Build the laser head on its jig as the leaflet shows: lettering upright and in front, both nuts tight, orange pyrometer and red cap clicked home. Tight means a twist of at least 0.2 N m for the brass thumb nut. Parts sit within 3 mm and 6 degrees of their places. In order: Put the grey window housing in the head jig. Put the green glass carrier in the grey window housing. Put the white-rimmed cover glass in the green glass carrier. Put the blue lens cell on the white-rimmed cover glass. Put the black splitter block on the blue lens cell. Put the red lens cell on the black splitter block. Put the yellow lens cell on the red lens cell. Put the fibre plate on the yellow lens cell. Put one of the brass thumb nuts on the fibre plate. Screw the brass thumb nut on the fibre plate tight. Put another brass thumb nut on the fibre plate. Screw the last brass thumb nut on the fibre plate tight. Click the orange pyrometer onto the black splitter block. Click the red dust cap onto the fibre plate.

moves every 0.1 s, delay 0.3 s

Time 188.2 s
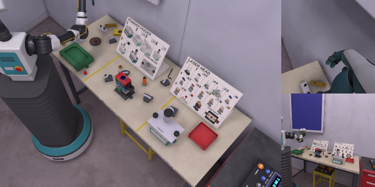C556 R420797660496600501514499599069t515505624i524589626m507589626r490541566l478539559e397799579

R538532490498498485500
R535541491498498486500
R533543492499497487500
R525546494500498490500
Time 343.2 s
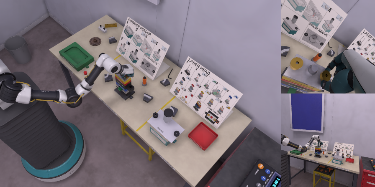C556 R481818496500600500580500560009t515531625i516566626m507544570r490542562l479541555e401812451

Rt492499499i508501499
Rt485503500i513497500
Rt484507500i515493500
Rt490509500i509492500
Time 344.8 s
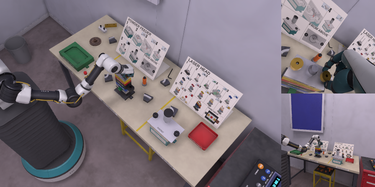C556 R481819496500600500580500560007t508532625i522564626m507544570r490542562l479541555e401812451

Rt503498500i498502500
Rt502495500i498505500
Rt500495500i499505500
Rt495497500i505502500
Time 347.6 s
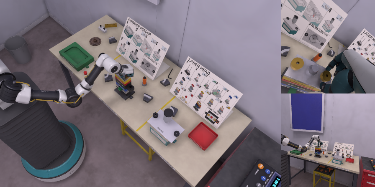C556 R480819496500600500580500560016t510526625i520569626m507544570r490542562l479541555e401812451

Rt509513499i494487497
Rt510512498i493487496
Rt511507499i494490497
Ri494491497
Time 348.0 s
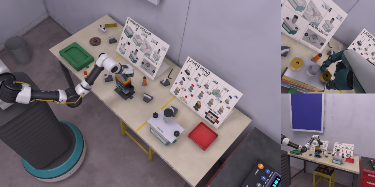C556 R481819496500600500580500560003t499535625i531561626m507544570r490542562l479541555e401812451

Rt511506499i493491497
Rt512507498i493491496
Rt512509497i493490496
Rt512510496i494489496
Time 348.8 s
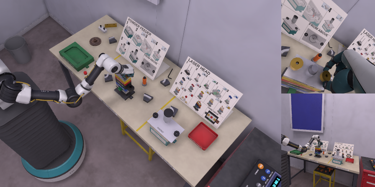C556 R481819496500600500580500560008t510531625i521565626m507544570r490542562l479541555e401812451

Rt501495500i499505500
Rt499495500i500505500
Rt493497500i506502500
Rt486502500i512498500
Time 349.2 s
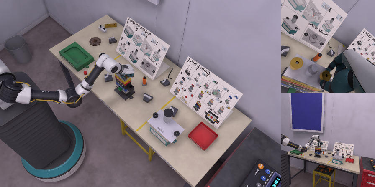C556 R481819496500600500580500560011t516529625i515566626m507544570r490542562l479541555e401812451

Rt483507500i515493500
Rt488509500i511492500
Rt498510499i503491499
Rt507512499i496488498
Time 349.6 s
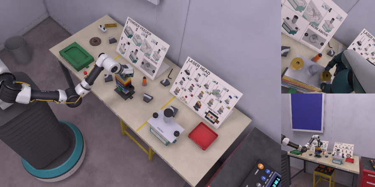C556 R480819496500600500580500560015t507526625i523569626m507544570r490542562l479541555e401812451

Rt511513498i493487496
Rt510507500i494491497
Rt510506500
Rt511506499i494492497
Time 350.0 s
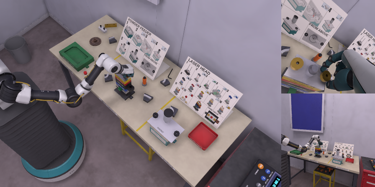C556 R481819496500600500580500560000t502537625i530560626m507544570r490542562l479541555e401812451

Rt512507498i494491496
Rt512508497i493491496
Rt512509497i493490496
Rt512510496i494489496
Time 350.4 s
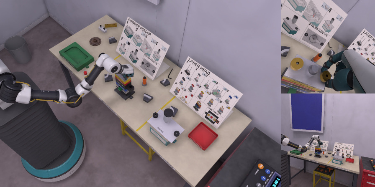C556 R481818496500600500580500560003t504535625i526562626m507544570r490542562l479541555e401812451

Rt511512496i495488496
Rt509513496
Rt504499500i498501500
Rt502496500i499504500
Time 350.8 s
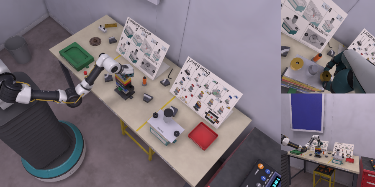C556 R481819496500600500580500560009t512530625i518565626m507544570r490542562l479541555e401812451

Rt501496500i499505500
Rt496497500i504503500
Rt488501500i510499500
Rt484505500i515495500
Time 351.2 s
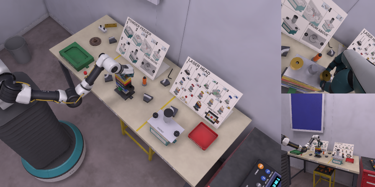C556 R481819496500600500580500560013t516527625i515568626m507544570r490542562l479541555e401812451

Rt485508499i513492499
Rt494509499i506492499
Rt503511499i498489498
Rt510513499i494487497
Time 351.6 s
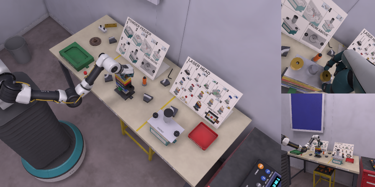C556 R481819496500600500580500560014t506527625i524568626m507544570r490542562l479541555e401812451

Rt511508500i493489498
Ri494491497
Rt511507499i494491497
Rt511508498i494491496
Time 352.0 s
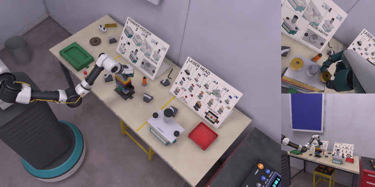C556 R481819496500600500580500560001t501536625i530560625m507544570r490542562l479541555e401812451

Rt512508497i493491496
Rt513509497i493490496
Rt513510497i493489496
Rt512511496i495488496
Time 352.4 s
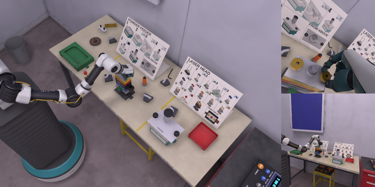C556 R481818496500600500580500560004t504534625i526562626m507544570r490542562l479541555e401812451

Ri497487496
Rt505499500i498500500
Rt503497500i499503500
Rt502495500i499504500
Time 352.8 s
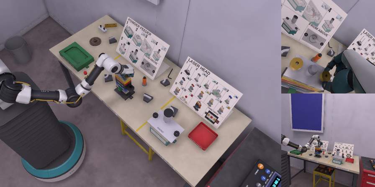C556 R481819496500600500580500560009t513530625i517565626m507544570r490542562l479541555e401812451

Rt499496500i501503500
Rt492499500i508500500
Rt485504500i513496500
Rt484508500i515493500
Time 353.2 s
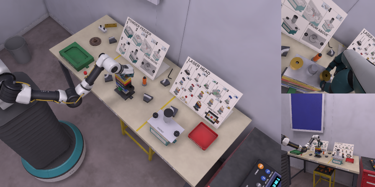C556 R481819496500600500580500560014t516528625i515568626m507544570r490542562l479541555e401812451

Rt490509499i509492499
Rt500510499i501491498
Rt508512499i495488497
Rt510512499i493487497
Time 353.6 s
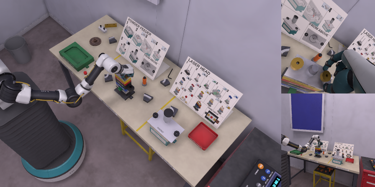C556 R480819496500600500580500560012t503528625i527566626m507544570r490542562l479541555e401812451

Rt511507500i494490498
Ri494491497
Rt511507498i493491496
Rt511508497
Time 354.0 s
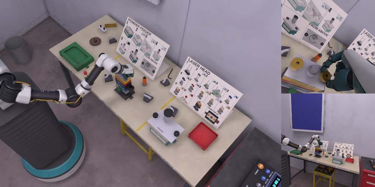C556 R480818496500600500580500560001t501537625i529560626m507544570r490542562l479541555e401812451

Rt511509497i493490496
Rt511510497i493489496
Rt511511496i493489496
Rt510512496
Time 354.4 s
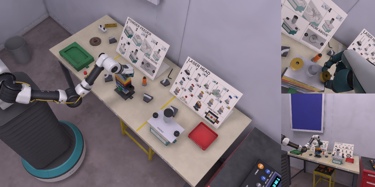C556 R481819496500600500580500560006t506533625i525563626m507544570r490542562l479541555e401812451

hold
R498498500t502498500i498501500
Rt501495500i499504500
Rt500495500i500505500
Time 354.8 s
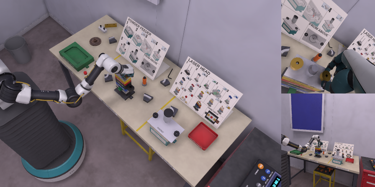C556 R481819496500600500580500560009t515531625i516565626m507544570r490542562l479541555e401812451

Rt494497500i505503500
Rt487501500i511499500
Rt484506500i515494500
Rt487509499i512492499
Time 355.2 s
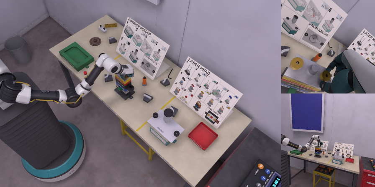C556 R480819496500600500580500560016t516526625i515569626m507544570r490542562l479541555e401812451

Rt496510499i505491499
Rt505512499i497489498
Rt510512499i493487497
Rt511507500i494490498
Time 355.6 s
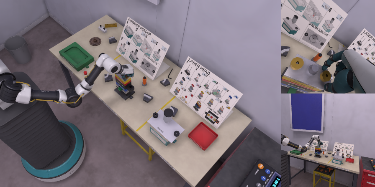C556 R481819496500600500580500560007t499532625i531564625m507544570r490542562l479541555e401812451

Ri494491497
Rt511506499
Rt511507498i494491496
Rt512508497i493491496
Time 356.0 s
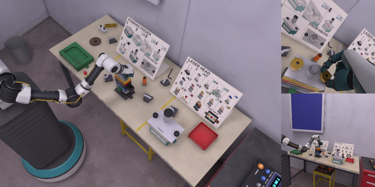C556 R481819496500600500580500560001t502537625i528560626m507544570r490542562l479541555e401812451

Rt512509497i492490496
Rt512510496
Rt511512496i495488496
Rt510513496
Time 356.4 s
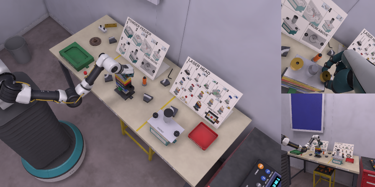C556 R481819496500600500580500560006t507533625i523563626m507544570r490542562l479541555e401812451

Rt504499500i497501500
Rt502497500i498504500
Rt501496500i499505500
Rt497497500i502503500
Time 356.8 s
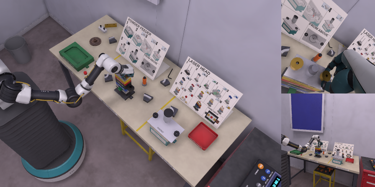C556 R481819496500600500580500560010t514530625i516565626m507544570r490542562l479541555e401812451

Rt490499500i509500500
Rt484504500i514495500
Rt485508499i515492499
Rt492509499i508492499
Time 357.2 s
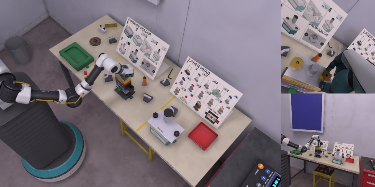C556 R480819496500600500580500560016t515526625i516570626m507544570r490542562l479541555e401812451

Rt502511499i500490498
Rt509512499i494488497
Rt510512499i493487497
Rt511507500i494490498
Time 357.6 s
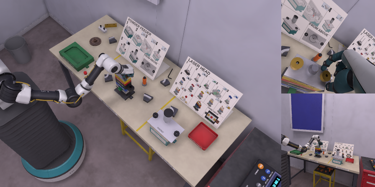C556 R481819496500600500580500560006t499532624i531563625m507544570r490542562l479541555e401812451

Rt511507499i494491497
Rt511507498i493491496
Rt512508498i493491496
Rt513509497i493490496
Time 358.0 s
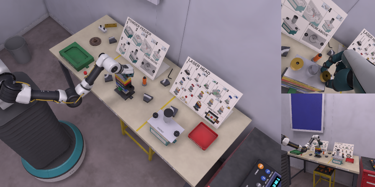C556 R481818496500600500580500560001t503536625i529560626m507544570r490542562l479541555e401812451

Rt513510497i494489496
Rt512511496i494488496
Rt511513496
hold
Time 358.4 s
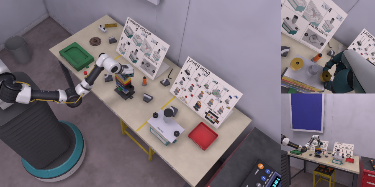C556 R481819496500600500580500560008t509531625i521565626m507544570r490542562l479541555e401812451

Rt503498500i498502500
Rt502495500i499505500
Rt499495500i500504500
Rt493497500i506502500
